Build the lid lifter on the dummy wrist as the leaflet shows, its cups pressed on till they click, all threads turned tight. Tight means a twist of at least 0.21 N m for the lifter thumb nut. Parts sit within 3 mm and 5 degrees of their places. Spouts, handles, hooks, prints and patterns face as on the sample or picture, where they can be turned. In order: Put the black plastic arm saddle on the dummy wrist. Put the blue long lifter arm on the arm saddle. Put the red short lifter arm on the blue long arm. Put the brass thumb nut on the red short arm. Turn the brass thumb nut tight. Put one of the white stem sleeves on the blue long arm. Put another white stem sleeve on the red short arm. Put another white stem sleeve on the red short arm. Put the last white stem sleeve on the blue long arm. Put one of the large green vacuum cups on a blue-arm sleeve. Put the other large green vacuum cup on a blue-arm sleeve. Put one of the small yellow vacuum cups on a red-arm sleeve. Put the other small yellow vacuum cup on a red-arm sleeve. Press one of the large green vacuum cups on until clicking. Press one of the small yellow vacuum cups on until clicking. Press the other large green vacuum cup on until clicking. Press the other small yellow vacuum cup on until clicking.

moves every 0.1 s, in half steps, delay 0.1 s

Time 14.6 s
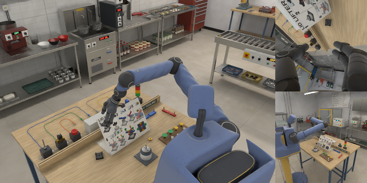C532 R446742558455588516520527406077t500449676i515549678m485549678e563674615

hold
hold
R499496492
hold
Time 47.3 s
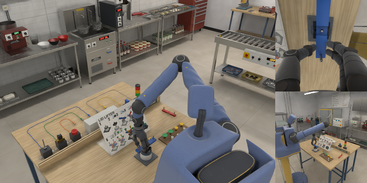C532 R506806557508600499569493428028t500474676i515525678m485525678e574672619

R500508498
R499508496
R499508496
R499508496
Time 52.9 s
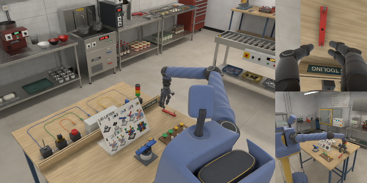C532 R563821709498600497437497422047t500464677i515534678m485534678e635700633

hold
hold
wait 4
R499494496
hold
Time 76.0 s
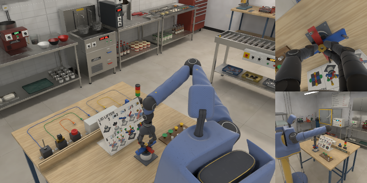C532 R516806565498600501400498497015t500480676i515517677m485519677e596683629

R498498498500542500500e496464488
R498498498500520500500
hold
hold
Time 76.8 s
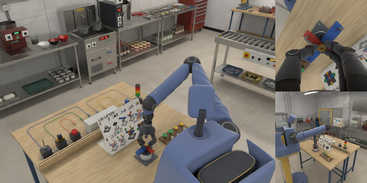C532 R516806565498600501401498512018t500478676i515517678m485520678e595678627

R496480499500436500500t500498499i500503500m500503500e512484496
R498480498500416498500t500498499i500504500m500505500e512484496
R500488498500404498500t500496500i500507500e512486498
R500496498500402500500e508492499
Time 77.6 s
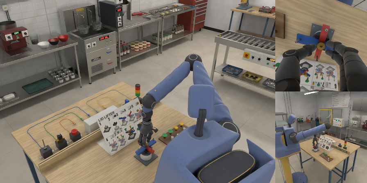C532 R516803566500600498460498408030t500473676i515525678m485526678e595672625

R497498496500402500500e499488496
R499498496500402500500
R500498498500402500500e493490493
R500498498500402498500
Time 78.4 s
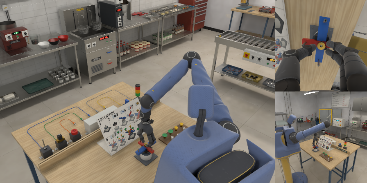C532 R515803566503600499586497449030t500473676i515526678m485526678e591666622

R500498498500402500500
R498498498500402500500e495486493
R497498496500402500500
R497496496500402500500
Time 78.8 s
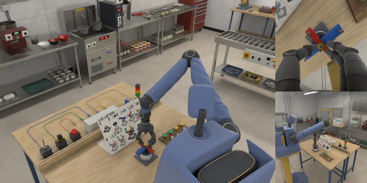C532 R515803566503600501598497518030t500473676i515526678m485526678e589662620

R499498496500402500500e497488492
R499498496500400500500
R499498494500402498500
R499498494500402498500e499490496
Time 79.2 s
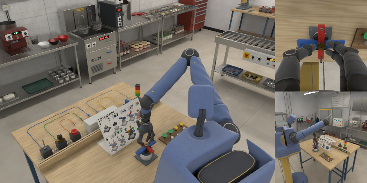C532 R515803566502600502561497579030t500473676i515526678m485526678e588660618

R499504496500402500500
R501512496500404500500e500500500
R502514498500422500500e498506500
R499510496500444500500e500506502
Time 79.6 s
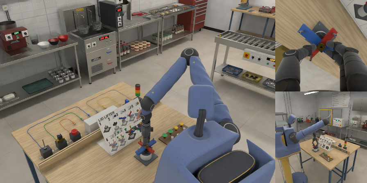C532 R515805565501600503500497600030t500473676i515526678m485526678e586658617

R499506496500470500500
R500502498
hold
hold
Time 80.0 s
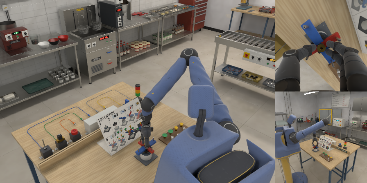C532 R515806565500600503486497599030t500473676i515526678m485526678e586659617

hold
R500498498t500504500i500496500m500496500
hold
Rt500504500
Rt500499500i500496500m500496500
Rt500499500i500496500m500496500
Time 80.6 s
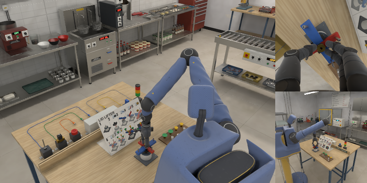C532 R515806565500600503487497599024t500475677i515521678m485521678e586659617

R500498498500502500500i500496500
R500498498500518500500i500496500m500501500
R500498498500540500500i500496500
R500498498500564500500i500496500e501510504
R499498496500582500500i500496500
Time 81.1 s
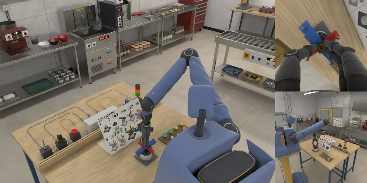C532 R515806566501600502506497600022t500474677i515516678m485521678e587660618

R499498496500590500500t500505498i500498499m500497499
R502498498500590500500t500515494i500491496m500489496e505516507
R502498498500592500500t500524490i500483492m500482493
R501498496500594500500t500526489i500481492m500481493
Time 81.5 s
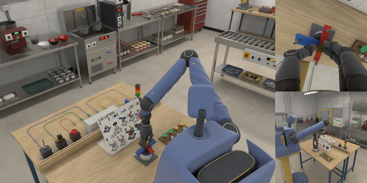C532 R515806566502600501566497575018t500476676i515514677m485519677e587663619

R503498495500592500500e509514509
R503498495500592500500i500483493
R503496493502592500500i500484493
R503496493500592500500e514520512
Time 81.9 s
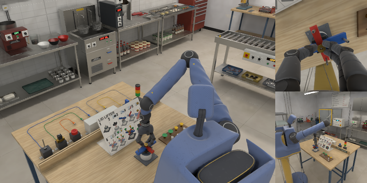C532 R515806566503600500598497518016t500478675i515512677m485519677e589666621

R501498494500592500500
R501498494500592500500e516518512
R501498492500594502500
R499498492500592502500e516518510
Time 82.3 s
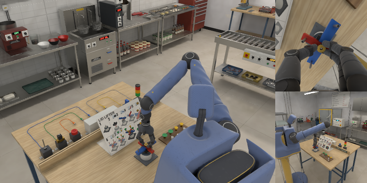C532 R516806566502600498588497452015t500478675i515512677m485519677e592669623

R499496492500592500500e514516510
R497496492500592500500e514518510
R497498492500592500500e516518512
R497498494500592502500e516516510
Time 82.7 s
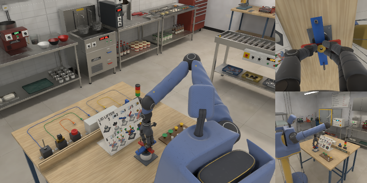C532 R516806566501600498538497407015t500478675i515512677m485519677e594672625

R495498495500590502500
R495496495500590502500
R495496495500592500500e509514507
R493498497500592500500
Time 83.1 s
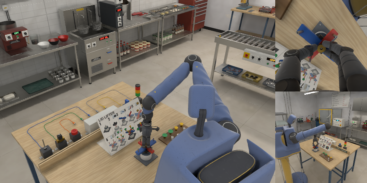C532 R516806566499600498472497404015t500478675i515512677m485519677e595675626

R493498497500592502500e509510505
R493496497500594502500
R494496499500592502500
R494498499500592500500e503508504
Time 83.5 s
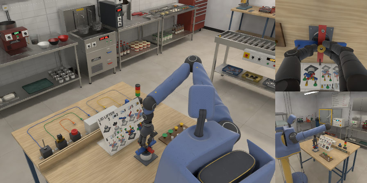C532 R516806565498600499418497443015t500478675i515512677m485519677e596678627

R494498501502592500500
R494496501502586500500
R496496501502566502500
R496498503500542502500e506502501
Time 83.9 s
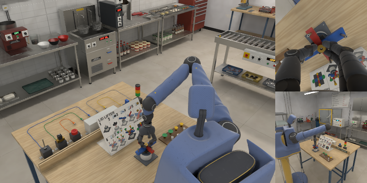C532 R516806565498600500400498503015t500478675i515512677m485519677e594679627

R496496503500520500500
hold
hold
Rt500518493i500489496m500486495
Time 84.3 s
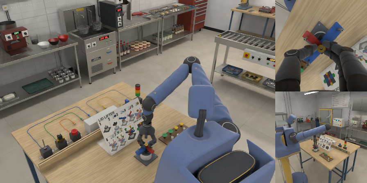C532 R516806565498600501401498516016t500478675i515512677m485519677e594678627

R498494502502496502500t500506498i500496499m500495499
R498488502500482500500t500499500i500501500m500501500
R498482502500462498500t500498500i500502500m500502500
R498478502500436500500t500497499i500502499m500503499
R498480498500416500500i500502499m500504500e514484498
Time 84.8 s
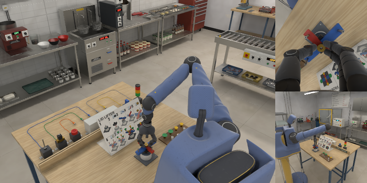C532 R516804565498600500400498497020t500475676i515516678m485520677e596677627

R499488496500404500500t500499500i500503499e507484495
R499494496502402498500i500509501m500503501e504490499
R500496498500402498500t500500501
R500498498500402498500t500499501i500507501m500502501e504494499
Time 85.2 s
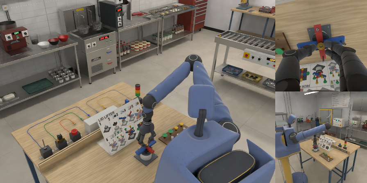C532 R516803565499600499425498434026t500474676i515520677m485524678e596674626

R500498498500402500500
R500498498500402500500e499488496
R500498498500402500500m500501500
R498498498500402500500i500501500e497488494
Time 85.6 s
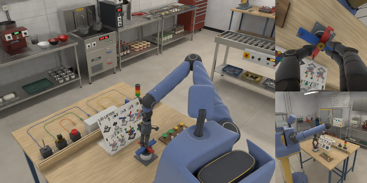C532 R516803566500600498487498401030t500473676i515525678m485525678e595671625

R497498496500402498500
R499496496500404498500
R499498496500402500500e493486493
R498498498500402500500
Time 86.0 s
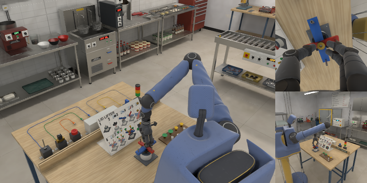C532 R516803566502600498555497417031t500473676i515526678m485526678e593668623

R498496498500402500500
R498498498500402500500e495488493
R499498496500402500500
R499498496500402500500
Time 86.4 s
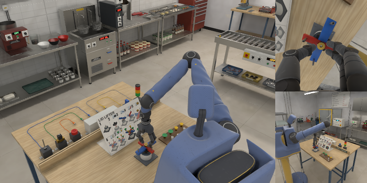C532 R515803566503600499597497474031t500473676i515526678m485526678e590665621

R497498496500402500500e492486491
R497498496500402500500
R499496496500404500500
R501498496500404498500e499490496
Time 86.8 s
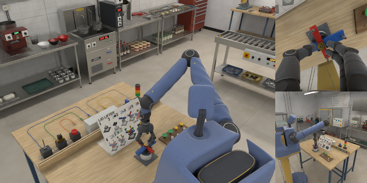C532 R515803566503600501590497544031t500473676i515526678m485526678e589662619

R499498496500402498500
R497498496500402500500e499488492
R499504496500402500500
R501512496500402500500
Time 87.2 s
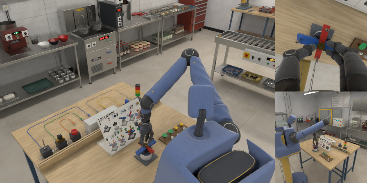C532 R515803566502600502539497592031t500473676i515526678m485526678e587659617

R499514496500422500500
R500512498500444500500e498504502
R500506498500470500500e500502500
R499502496
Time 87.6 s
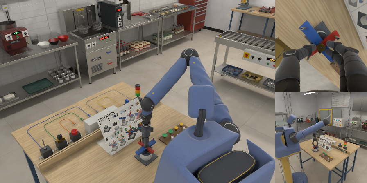C532 R515806566500600503488497599031t500473676i515526678m485526678e586659617

hold
hold
Rt500503500i500497500m500496500
Rt500505500i500495500m500495500
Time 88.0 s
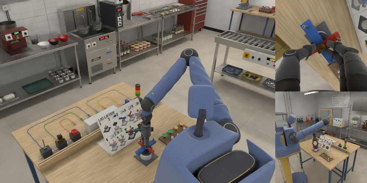C532 R515806565500600503487497599030t500473676i515526678m485525678e587660618

R500496498m500495500
Rt500505500i500495500m500495500
Rt500499500i500495500m500495500
Ri500495500m500495500
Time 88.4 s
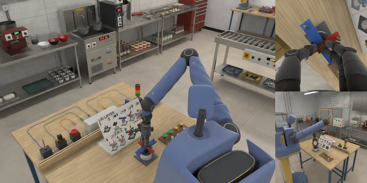C532 R515806565500600503487497599021t500476677i515520678m485520678e587659617

Ri500495500m500499500
Ri500495500
Ri500495500
Rt500505499i500498499m500496499
Rt500514495i500492496m500489496
Rt500522491i500486493m500482493
R499498496500502500500t500519492i500487494m500484494
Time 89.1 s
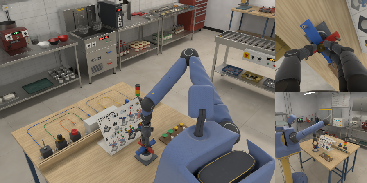C532 R515806566500600503487497599016t500477676i515515677m485517678e587660617

R499496496500516500500t500518493i500487495
R500496498500536500500
R500496498500560500500
R498496498500582500500e503510506
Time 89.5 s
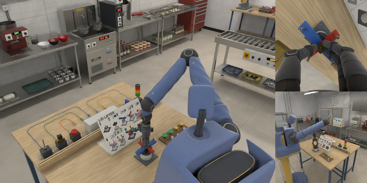C532 R515806566501600502512497599016t500477676i515514677m485517678e587661618

R498496498500590500500t500519493i500486495m500484494
R499496496500590500500t500522491i500484494m500482493
R500496498500592502500t500524489i500482492m500480491e509514509
R500496498500592502500t500525489m500479491
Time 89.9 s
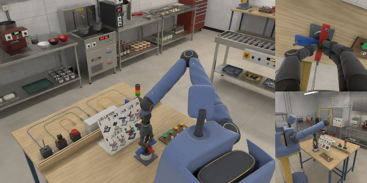C532 R515806566502600501571497570015t500477676i515514678m485517678e587663619

R499496496500592500500
R500496498500592500500i500482492e512518510
R500496498500592500500
R499496496500592500500e516516510
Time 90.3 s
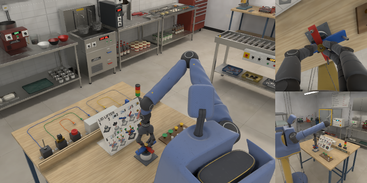C532 R515806566503600500599497511015t500478676i515514677m485517678e589666621

R499496496500592500500
R499496496500592502500
R499496496500592502500e518520511
R499496496500592500500
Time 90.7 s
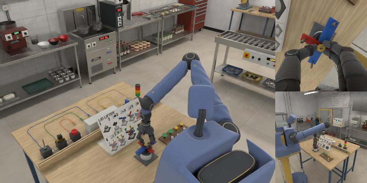C532 R516806566502600498584497447015t500478676i515514677m485517678e592670623

R499496496500594500500e513514508
R499496496500592500500
R497496496502592502500
R498496498502592502500e515514508
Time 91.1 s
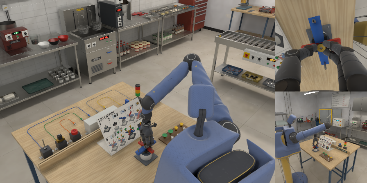C532 R516806566501600497532497405015t500478676i515514677m485517678e594673625

R498496498500592500500
R498496498500592500500e511514506
R498496498500570500500
R498496498500546502500
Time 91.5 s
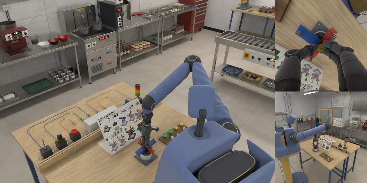C532 R516806565499600497471497404015t500478676i515514677m485517678e595675626

R498496498502532502500
R498496498502530500500e504500501
R498496498500530500500
R498496498500530500500
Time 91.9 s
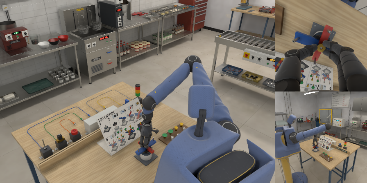C532 R516806565498600498450497414015t500478676i515514677m485516678e596676626

R498496498502530500500
R498496498502530500500
R498496498500530500500e506500501
R498496498500530500500
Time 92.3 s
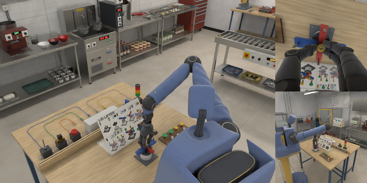C532 R516806565498600498432497427015t500478676i515514677m485517678e596677627

R498496498502530500500
R498496498502534500500
R498496498500554502500
R498496498500576502500e507508503
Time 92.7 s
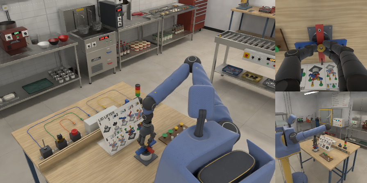C532 R516806565498600499414497450015t500478676i515514677m485516678e596678627

R498496498500588500500
R498496498502590500500e494506501
R498496498502568500500
R498496498500544500500
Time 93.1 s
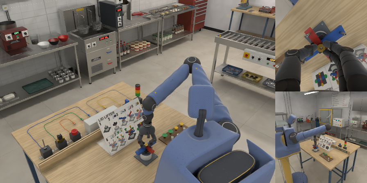C532 R516806565498600501400498507015t500477676i515514677m485516678e594679627

R498496500500520500500
hold
hold
Rt500520491i500485493m500483493
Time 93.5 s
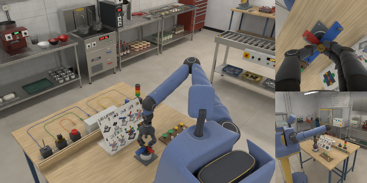C532 R516806565498600501401498516015t500477676i515514677m485516678e594679627

R500492500500498500500t500508498i500494498m500493498
R500486498500482500500t500499500i500501500m500501500
R500482498500462498500t500498500i500502500m500502500e510484496
R500478498500436498500t500497499i500503499m500503499e511478494
R500482498500416498500t500497500i500504500m500504500e512482496
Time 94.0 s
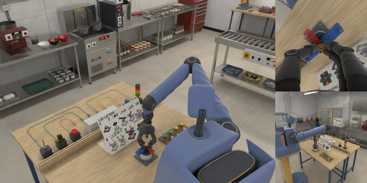C532 R515804565498600500400498497019t500475676i515516678m485518678e595676626

R500490498500406500500t500496500i500509500m500508500e510488496
R500496498500402500500t500499500
R500498498500400500500i500506500
R500498498500402498500t500501500e502494498
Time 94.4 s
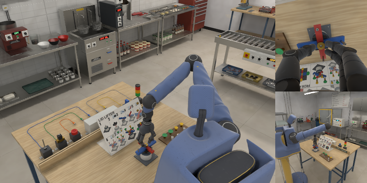C532 R516803565498600498425498434030t500472676i515523678m485525678e596674626

R500498498500402498500
R497496496500402500500i500501500
R499496496500400500500e497490496
R500498498500402500500
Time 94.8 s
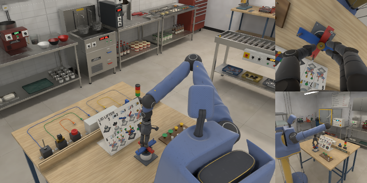C532 R515803565500600497487497401030t500473676i515525678m485526678e595672625

R500498498500402500500e495486493
R499498496500402498500
R497496496502402500500
R498498498500404500500e493488493
